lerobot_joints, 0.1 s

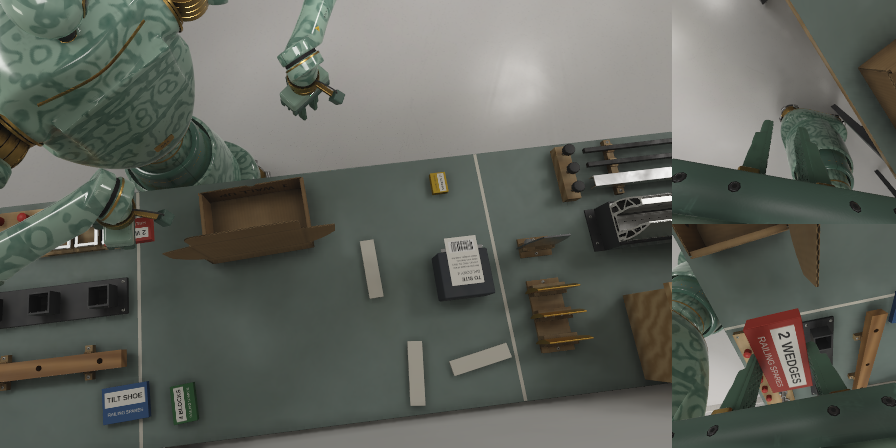R joints 129 40 -102 123 160 -121 69, 364 -185 242, -15 -21 -97, 80 -60 1, 49. L joints 87 70 -72 130 129 -119 100, 390 296 142, 1 0 -100, 2 -100 0, 26. Torso joints 264. Base. Camera 823 -43 1160, -18 17 -97, 71 70 0
{"right_j1.pos": 129.1, "right_j2.pos": 39.9, "right_j3.pos": -101.6, "right_j4.pos": 123.0, "right_j5.pos": 159.9, "right_j6.pos": -121.4, "right_j7.pos": 68.7, "right_grip.pos": 45, "left_j1.pos": 86.6, "left_j2.pos": 70.2, "left_j3.pos": -72.4, "left_j4.pos": 130.1, "left_j5.pos": 128.9, "left_j6.pos": -118.8, "left_j7.pos": 100.2, "left_grip.pos": 23, "t1.pos": 264.2, "forward.pos": 0.0, "left.pos": 0.0, "turn_left.pos": 0.0}

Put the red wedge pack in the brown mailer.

{"right_j1.pos": 125.0, "right_j2.pos": 30.0, "right_j3.pos": -99.5, "right_j4.pos": 118.4, "right_j5.pos": 157.2, "right_j6.pos": -117.7, "right_j7.pos": 71.4, "right_grip.pos": 43, "left_j1.pos": 86.6, "left_j2.pos": 70.2, "left_j3.pos": -72.3, "left_j4.pos": 130.1, "left_j5.pos": 128.9, "left_j6.pos": -118.7, "left_j7.pos": 100.2, "left_grip.pos": 23, "t1.pos": 264.3, "forward.pos": 0.0, "left.pos": -0.3, "turn_left.pos": 0.0}
